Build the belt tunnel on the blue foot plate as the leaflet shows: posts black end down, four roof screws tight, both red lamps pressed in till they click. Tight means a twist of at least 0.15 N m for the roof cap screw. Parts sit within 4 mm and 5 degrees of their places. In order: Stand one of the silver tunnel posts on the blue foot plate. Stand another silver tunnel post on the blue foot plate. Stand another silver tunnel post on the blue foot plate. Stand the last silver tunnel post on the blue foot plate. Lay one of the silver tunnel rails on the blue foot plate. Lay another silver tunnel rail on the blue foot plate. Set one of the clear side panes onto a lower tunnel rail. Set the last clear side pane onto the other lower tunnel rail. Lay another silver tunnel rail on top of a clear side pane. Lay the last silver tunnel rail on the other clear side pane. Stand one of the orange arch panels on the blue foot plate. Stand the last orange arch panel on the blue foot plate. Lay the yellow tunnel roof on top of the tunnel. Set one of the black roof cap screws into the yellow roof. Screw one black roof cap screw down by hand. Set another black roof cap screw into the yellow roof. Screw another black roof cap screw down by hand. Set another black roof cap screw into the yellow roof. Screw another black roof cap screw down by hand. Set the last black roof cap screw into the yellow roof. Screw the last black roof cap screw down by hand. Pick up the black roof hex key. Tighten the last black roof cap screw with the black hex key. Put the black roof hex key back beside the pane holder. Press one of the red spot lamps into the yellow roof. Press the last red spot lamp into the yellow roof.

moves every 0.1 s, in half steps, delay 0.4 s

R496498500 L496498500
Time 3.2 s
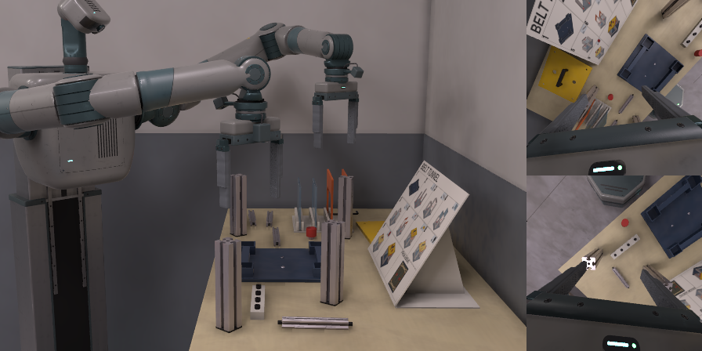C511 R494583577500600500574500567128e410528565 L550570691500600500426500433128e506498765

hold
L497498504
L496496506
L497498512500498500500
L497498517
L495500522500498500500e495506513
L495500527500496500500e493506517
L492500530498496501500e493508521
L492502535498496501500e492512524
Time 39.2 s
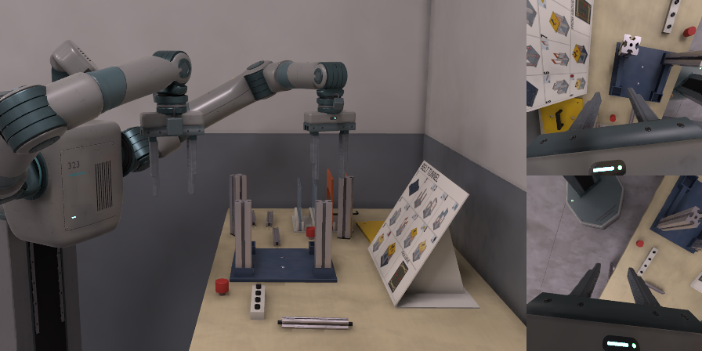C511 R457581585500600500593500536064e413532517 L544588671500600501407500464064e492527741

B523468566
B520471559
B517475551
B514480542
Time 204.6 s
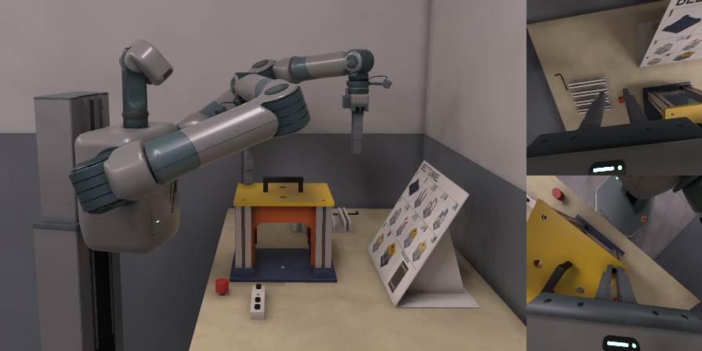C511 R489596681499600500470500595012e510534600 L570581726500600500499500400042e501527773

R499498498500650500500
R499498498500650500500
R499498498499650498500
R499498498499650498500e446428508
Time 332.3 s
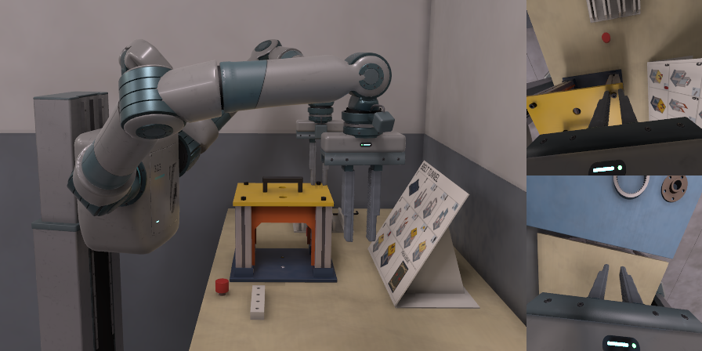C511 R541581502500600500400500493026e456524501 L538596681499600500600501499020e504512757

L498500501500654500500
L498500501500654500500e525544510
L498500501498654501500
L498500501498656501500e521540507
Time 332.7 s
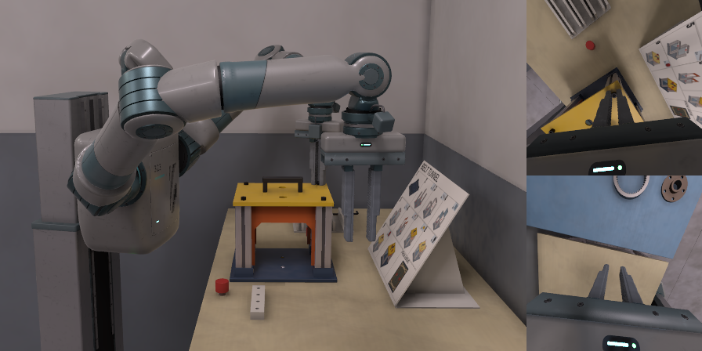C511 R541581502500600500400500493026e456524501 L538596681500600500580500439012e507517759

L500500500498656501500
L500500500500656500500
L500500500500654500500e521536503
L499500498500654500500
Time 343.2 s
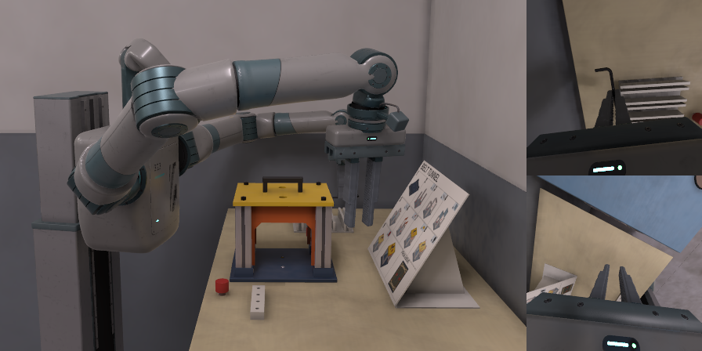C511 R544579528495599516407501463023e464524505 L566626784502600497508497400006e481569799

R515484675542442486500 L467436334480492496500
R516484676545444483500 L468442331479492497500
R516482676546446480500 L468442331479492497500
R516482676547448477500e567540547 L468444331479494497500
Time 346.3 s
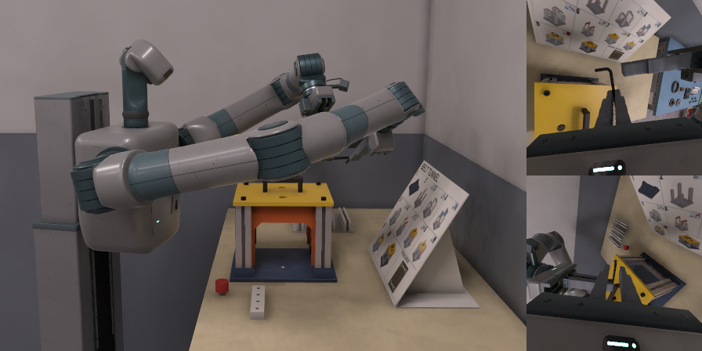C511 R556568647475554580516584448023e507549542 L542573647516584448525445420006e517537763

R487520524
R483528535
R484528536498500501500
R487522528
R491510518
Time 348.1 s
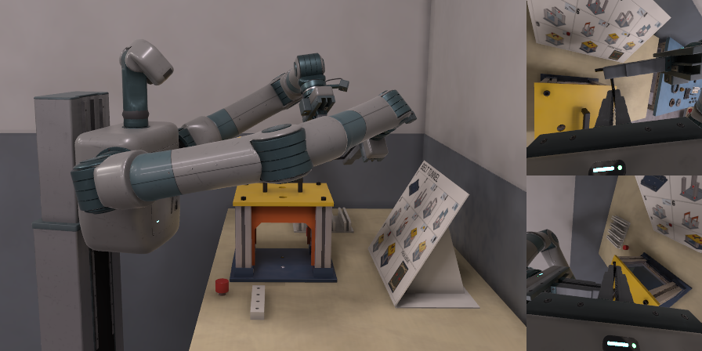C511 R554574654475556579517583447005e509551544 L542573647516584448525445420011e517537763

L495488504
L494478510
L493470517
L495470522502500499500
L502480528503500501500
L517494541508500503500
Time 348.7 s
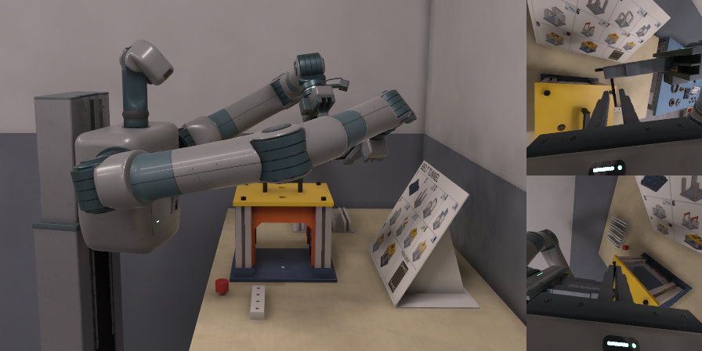C511 R554574654475556579517583447005e509551544 L542572648516584448525445420024e516537764

L532506562511500504500
R496500497 L550512589516500506500e487518524
R493502495495500498500 L565516615520500506500e482520531
R487504491488500497500 L572518632523500507500e484520528
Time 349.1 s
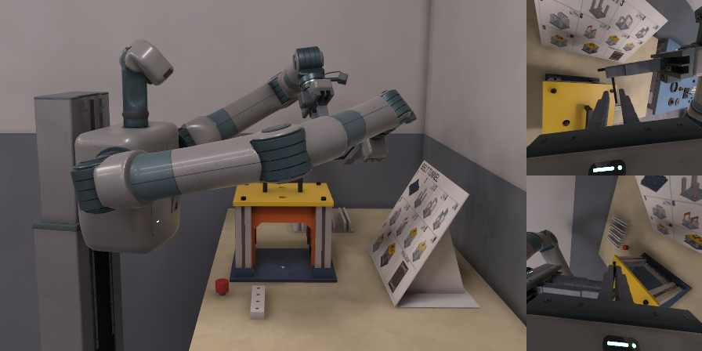C511 R554574654475556579517583447005e509551544 L542568652516584448525446420024e514537766

R481508483479500493500 L576518639525500506500e488520521
R473512477468500489500 L578520640526500508500e492514515
R468514471461500488500 L579518642526498508500
R466516466455500486500 L579518642528498507500
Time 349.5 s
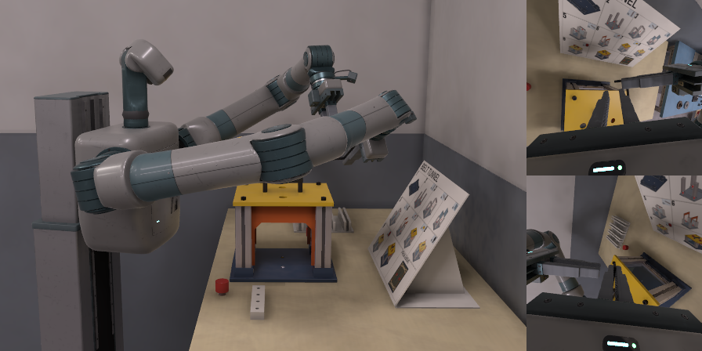C511 R553574654475557578518582446005e508550544 L551570667513589456526454415024e511540771

R465516464453500485500 L578518642527500505500
R465516464453500485500 L580520643527500505500
R465516464453500485500 L580518643528500507500e515498484
R464516462453500485500 L580518643528500507500
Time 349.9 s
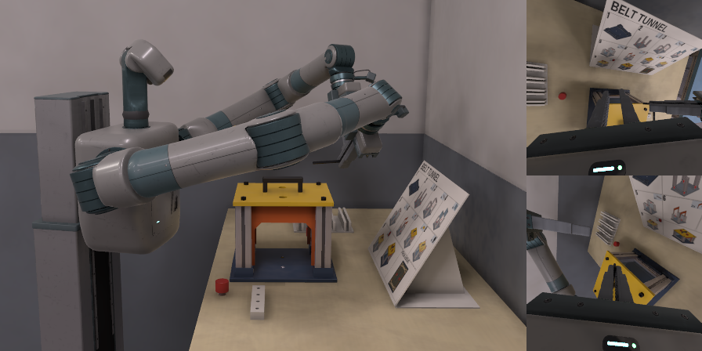C511 R550577651479571567522571433005e505540544 L564573690509594468528467410024e510542774

R466514461453500485500 L579516642528500507500
R465512459453498485500 L576514634525500506500
R466512461453498485500 L568514623524498504500
R467510463455500486500 L554510598521498503500
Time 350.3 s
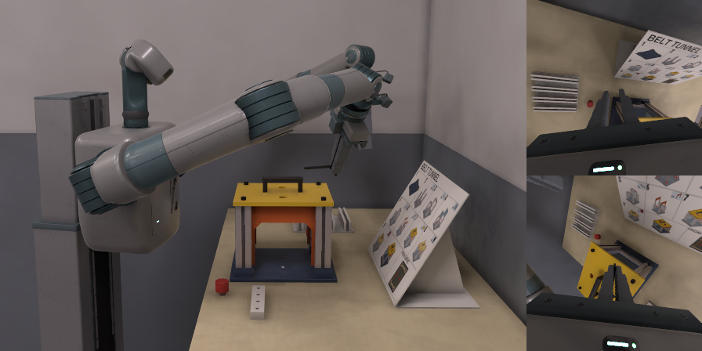C511 R544580645486588546527548417005e501527548 L578577714505598482529481406024e511543773

R468508466458500487500 L538508570516500501500e522494472
R474506470465500488500 L523502542e515492480
R481504478474500492500 L512498521506500499500
R486502485484500494500
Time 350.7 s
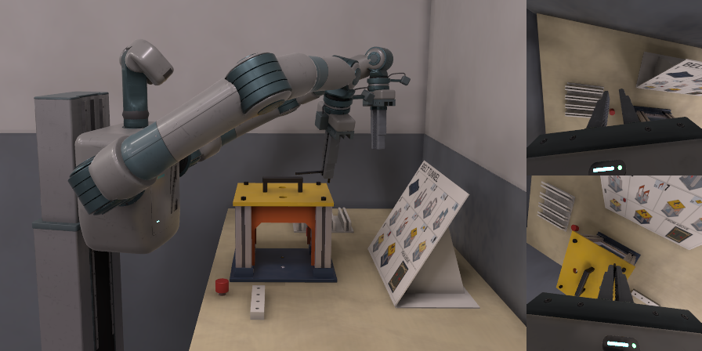C511 R539582639493598521530522407005e496515554 L590580736501600494529494405024e516543768

hold
hold
hold
hold
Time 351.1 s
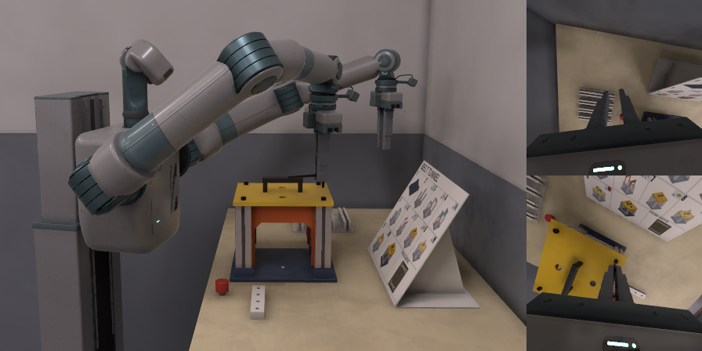C511 R535584635499600502531502405005e493509560 L594581743500600499529499404024e517542766

hold
R498502501500508500500
R499504503500518500500
R500510504501530502500e499494516
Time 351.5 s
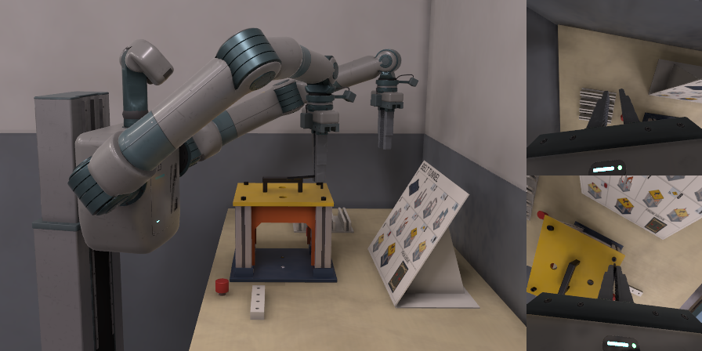C511 R535584634500600500531500405005e493508560 L595581744500600500530500404024e517542765

R502514504501540502500
R503518505500548500500
R503516505500550500500
R502514504500544500500
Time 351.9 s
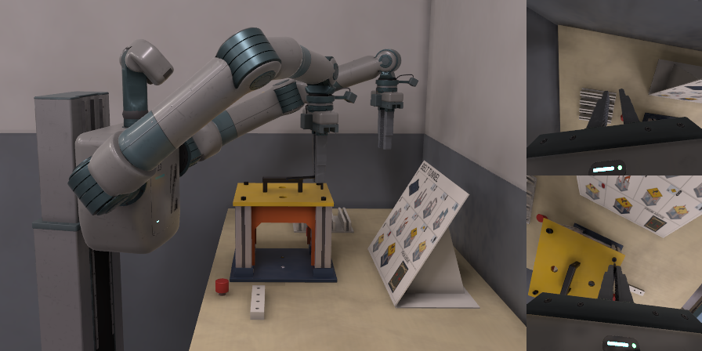C511 R535585635500600500523500403005e492508561 L595581744500600500530500404024e517542765

R499512503500534500500
R498508501500520500500
R498506501
R499504498
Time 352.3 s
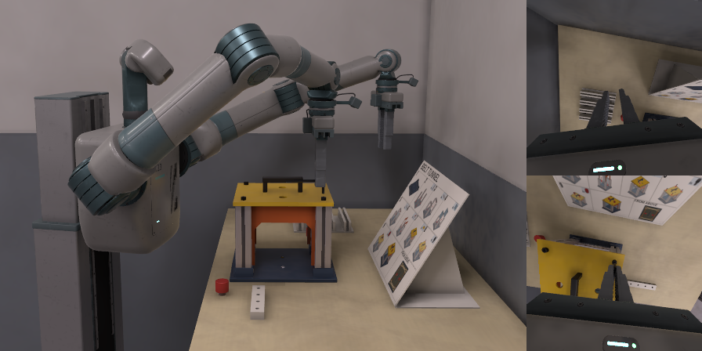C511 R536587636500600500499500400005e492506563 L595581744500600500530500404024e517542765

R499504498
R498502496502496499500
R496502497502492499500
R496502497500496500500
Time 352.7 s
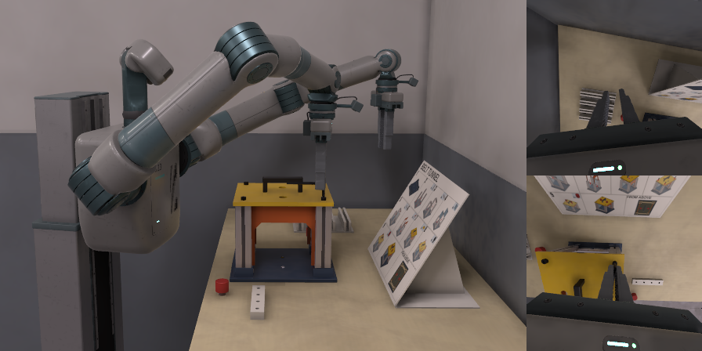C511 R536589636499600500488500401005e492506565 L595581744500600500530500404024e517542765

R496502500500504500500
R496500502500512500500
R496498502500516500500
R498498501500514500500
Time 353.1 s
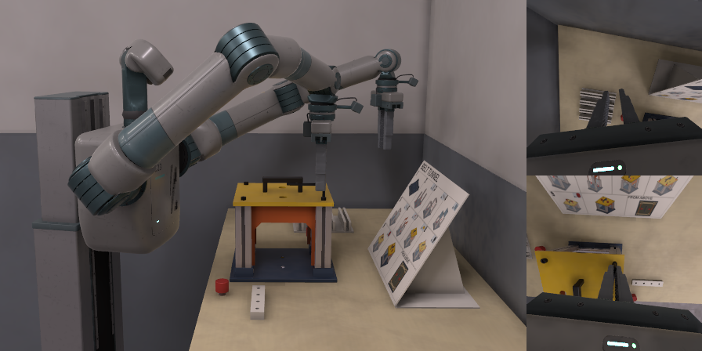C511 R536590636500600501490501400005e492506564 L595581743500600500530500404024e517542765

R497500499500512500500
R497500499500510500500
R497500499502510499500
hold
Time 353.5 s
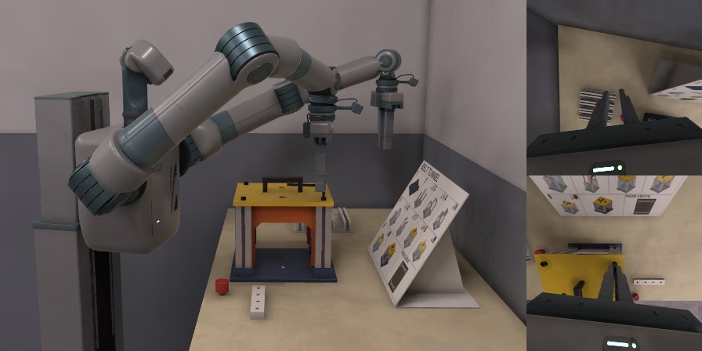C511 R536590636500600500484500401005e492506565 L595581743500600500530500404024e517542765

hold
hold
hold
R498500501500518500500
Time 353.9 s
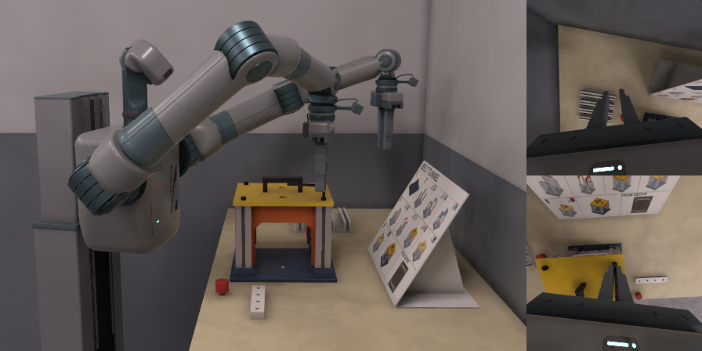C511 R536590636500600501478501402005e491505565 L595581744500600500530500404024e517542765

R498500501500532500500
R498500501500544500500
R499500503500548500500
R498500501497540499500
R497498499500494500500
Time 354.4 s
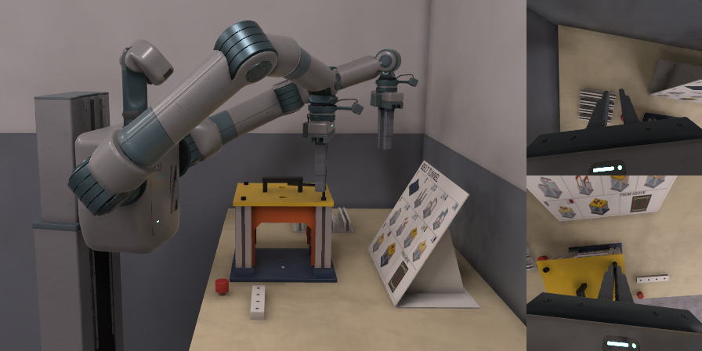C511 R536590636499600501471501404005e491505566 L595581743500600500530500404024e517542765

R496498497
hold
hold
hold
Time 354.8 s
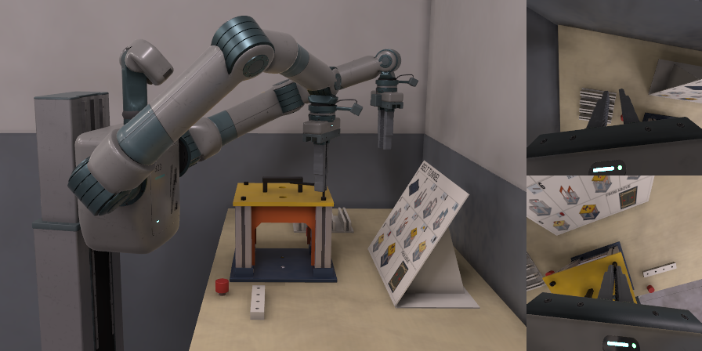C511 R536590637500600501454500411005e490503568 L594581744500600500530500404024e517542765

R496498497500492500500
R496496497500486500500
R496494497500486500500
R496488497
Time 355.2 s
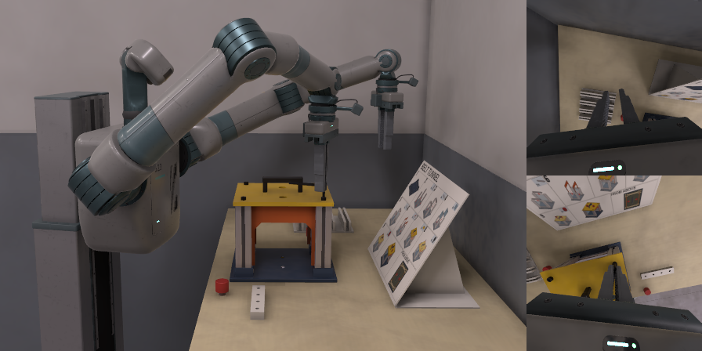C511 R536590637499600501462501408005e490504566 L595581744500600500530500404024e517542765

R497484499
R497478499
R499472498
R500466500502496499500
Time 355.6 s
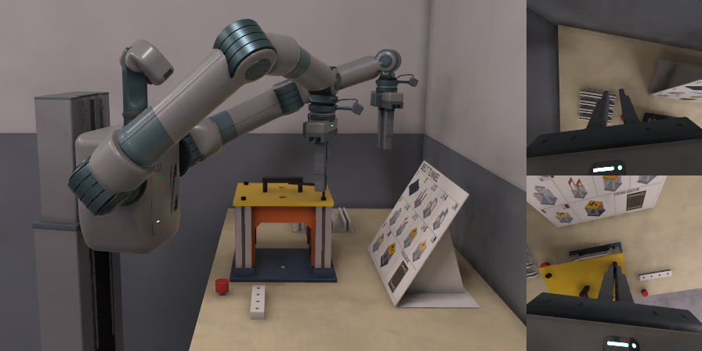C511 R536590636499600501468500405005e491504566 L595581744500600500530500404024e517542765

R500462509502476499500
R499464521500452500500
R502472537499420498500
R504482549499398498500e538536533
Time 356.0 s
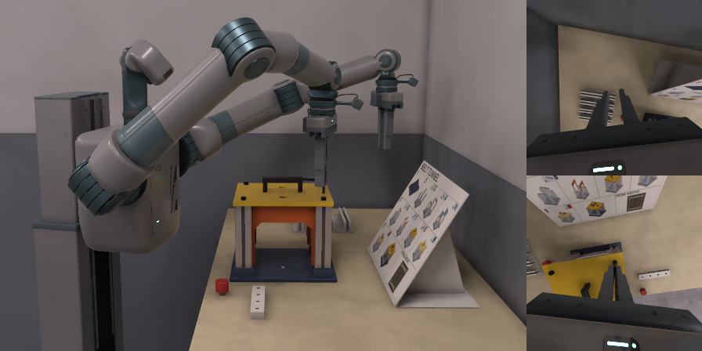C511 R536586636499600501468501405005e490503566 L595581744500600500530500404024e517542765

R506490555501382497500e542544537
R505494557502376499500e544548541
R505498557502372499500
R504500560502372499500
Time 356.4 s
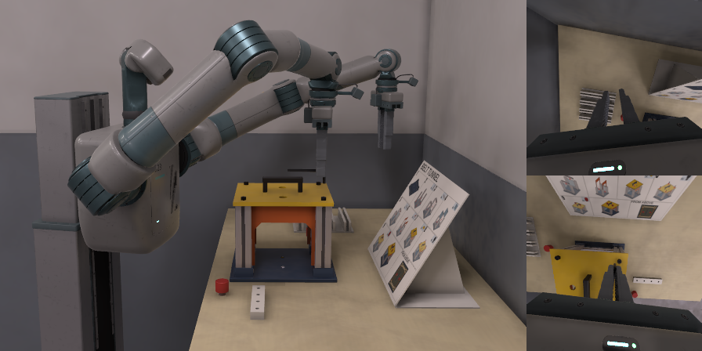C511 R537581642500600501506501400005e493506568 L595581744500600500530500404024e517542765

R504502560501372497500
R504504560501372497500
R506504559499372498500
R506506559499372498500e529546564
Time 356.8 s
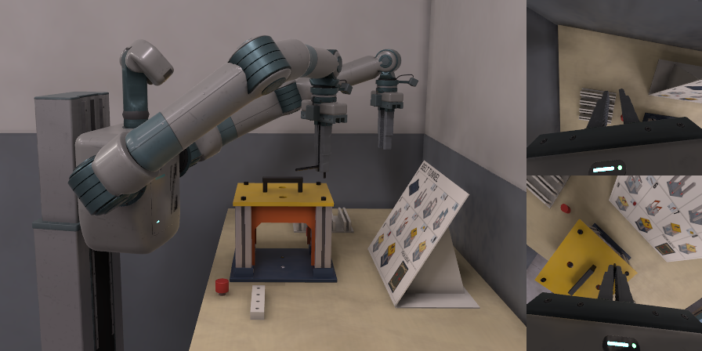C511 R538580651499600501570501429005e500514575 L595581744500600500530500404024e517542765

R506506559499372498500
R504508560500372500500
R504506558502370499500
R505508557500372500500
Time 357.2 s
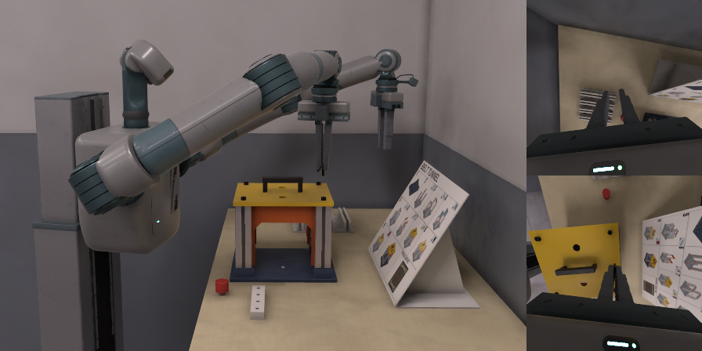C511 R540581662500600500600500494005e505522584 L595581744500600500530500404024e517542765

R505506553501382497500
R503506547499394498500
R502502537501418497500
R501502524499444498500
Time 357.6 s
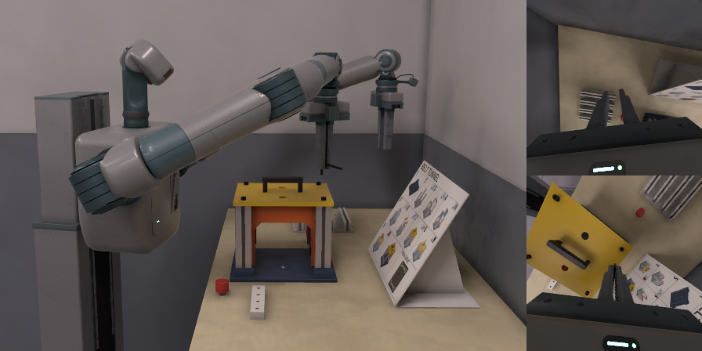C511 R541583672499600500578500563005e508529594 L595581744500600500530500404024e517542765

R499500512500468500500
R498500505500486500500
R498498501
hold
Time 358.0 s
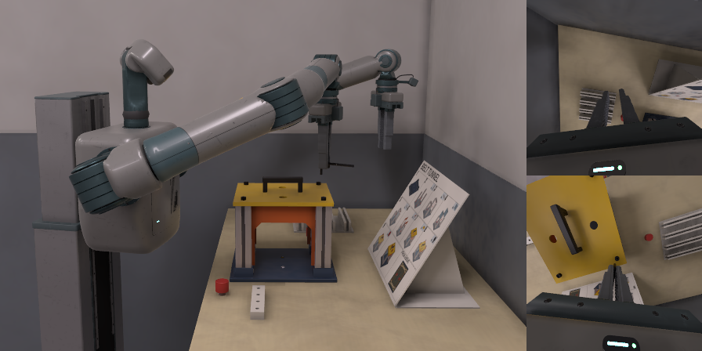C511 R542584679500600500537500593005e509533601 L595581744500600500530500404024e517542765

hold
R496500497500506500500
R495504498500514500500
R492510497500526500500
R490514498502534499500
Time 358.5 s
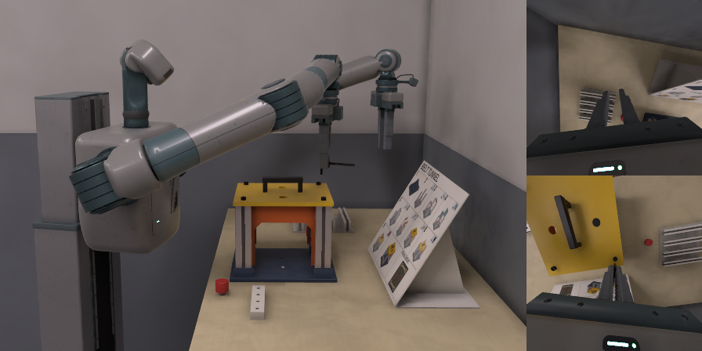C511 R542584679500600500531500595005e509533602 L595581744500600500530500404024e517542765

R488516499502540499500
R488516499500542500500
R488514499500536500500
R491512500500528500500e498496501
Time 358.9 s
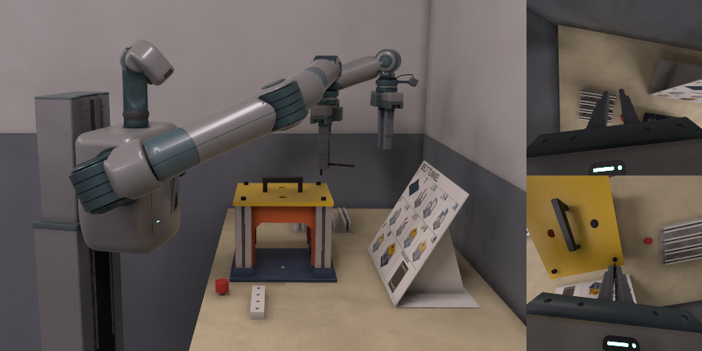C511 R542585679500600500540500592005e509534602 L595581744500600500530500404024e517542765

R493508499500518500500e498498501
R496506497
R496504497
hold
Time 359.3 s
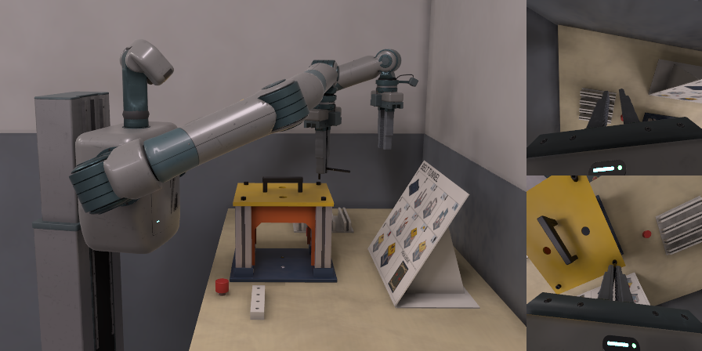C511 R540588680500600500559500581005e510533601 L595581744500600500530500404024e517542765

R497502499500494500500
R498500501500490500500
R499500498500494500500
R498500496502504499500
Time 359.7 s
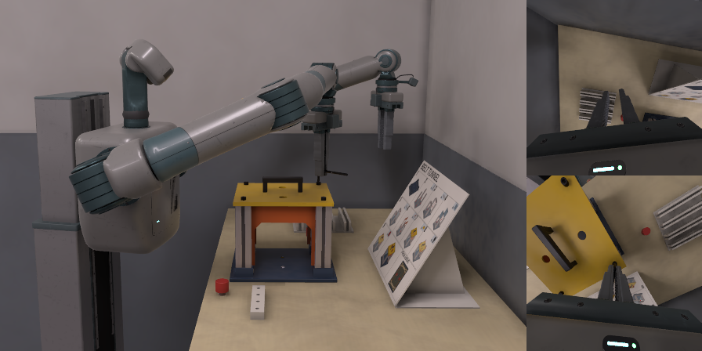C511 R540589679500600500563500577005e509533600 L595581744500600500530500404024e517542765

R496500497502512499500
R496500495502516499500
R496500497500514500500
R496500497499512498500
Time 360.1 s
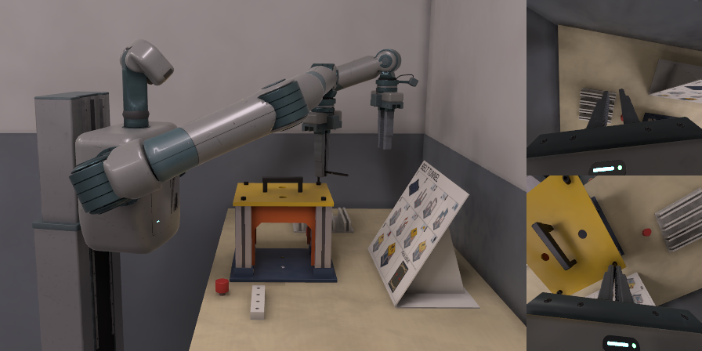C511 R540590679500600500561500579005e510534601 L595581744500600500530500404024e517542765

R496500497499510498500
R496500497500510500500
R496500497500508500500
hold
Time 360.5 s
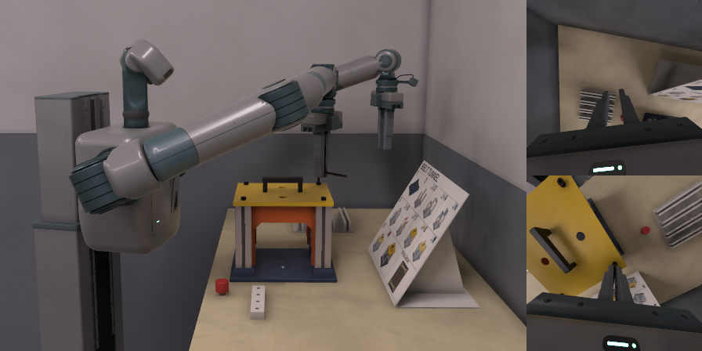C511 R540590679500600501567500574005e510533600 L595581744500600500530500404024e517542765

hold
hold
R495500498500540500500
R493500495500582500500
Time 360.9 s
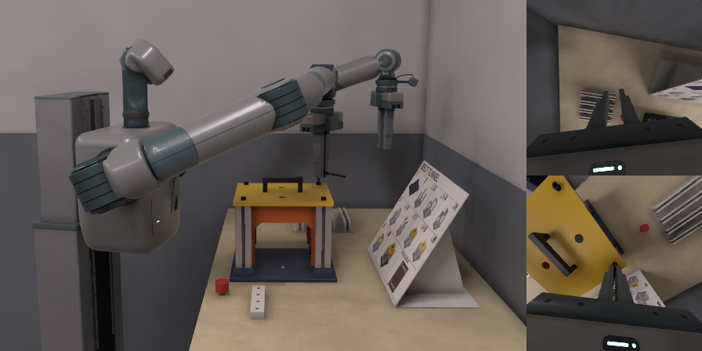C511 R540590679500600500570500571005e510533600 L595581744500600500530500404024e517542765

R491498495500614500500
R489498496500624500500
R488498497500628500500
R488498499500628500500e483468506
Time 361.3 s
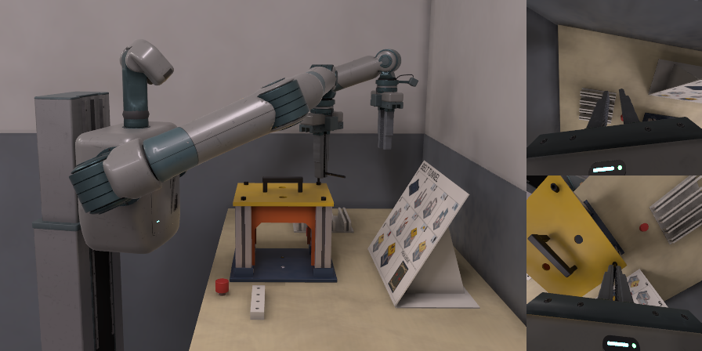C511 R540590679500600500578500562005e509532600 L595581744500600500530500404024e517542765

R489498501500628500500e480464510
R490498503500628500500
R491498504500630500500
R491498504499630498500
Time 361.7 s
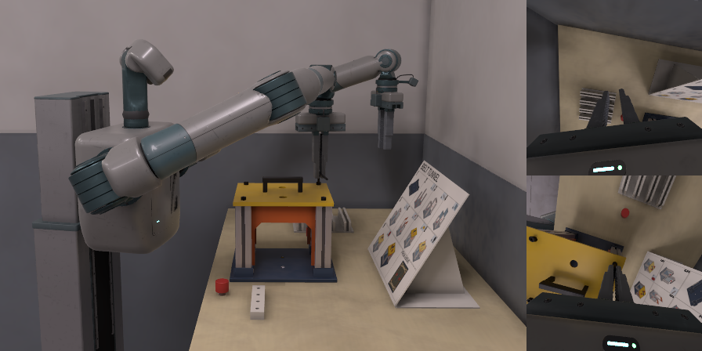C511 R538591679500600500600500497005e507527599 L595581744500600500530500404024e517542765

R494498505501630497500
R495498507501628497500
R496498506500628500500
R499498507500624500500e471470532
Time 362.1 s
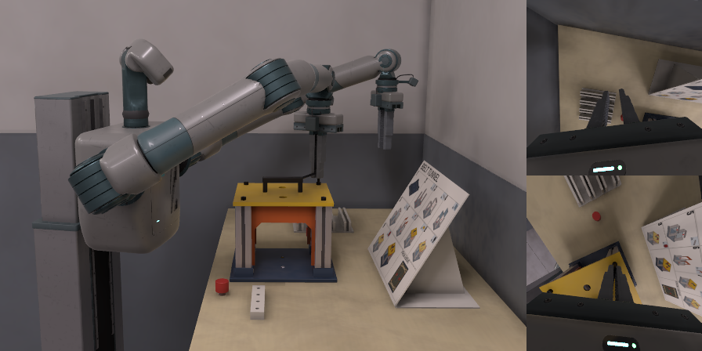C511 R537591679499600500572500431005e503521601 L594581743500600500530500404024e517542765

R498498505500604500500
R499498503499580498500
R499498503499560498500
R500498500499552498500e497502512
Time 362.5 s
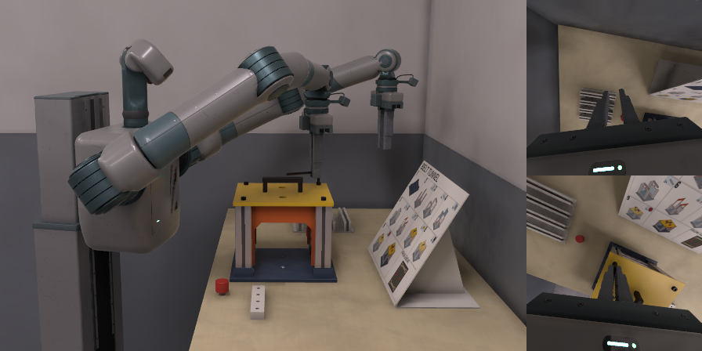C511 R536591681500600500507500400005e499515604 L594581744500600500530500404024e517542765

R500498500500548500500e505510506
R500498500500548500500
R500498500500548500500e508512503
R500498500499550498500e510514502
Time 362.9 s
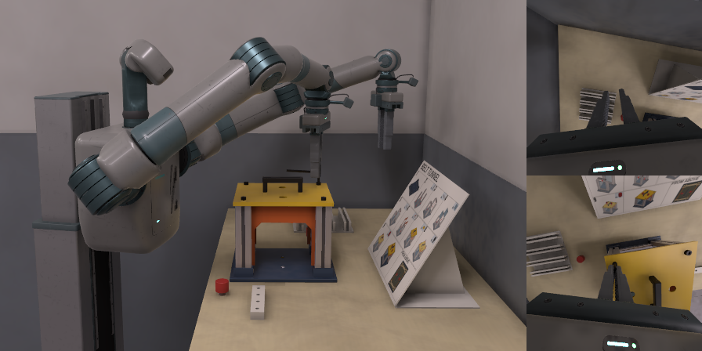C511 R536591682500600500461500408005e496512607 L594581744500600500530500404024e517542765

R500498500499550498500
R500498500500548500500
R500498500500538500500
R496498497500498500500
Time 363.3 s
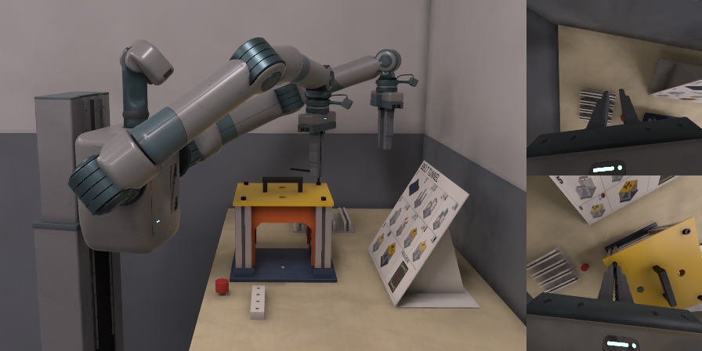C511 R537591682500600500438500422005e497513607 L595581744500600500530500404024e517542765

R496498497
R496498497500484500500
hold
hold
